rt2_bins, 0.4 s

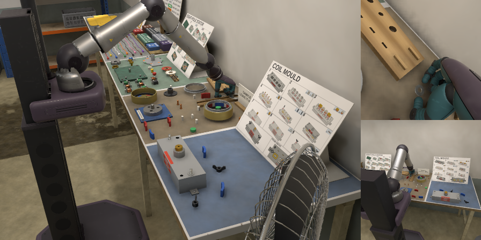R 721 109 -4, 0 0 -100, 98 22 0, 17, tips 17 24 106, 17 69 108, 6 44 74, -10 40 66, -21 39 59. Base. Camera 46 -1335 706, 26 85 -46, 95 -32 -4

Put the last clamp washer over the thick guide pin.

0 128 128 128 128 128 128 231 129 133 128 129 122 127 128 128 128 128 128 128 128 128 128 128 128 128
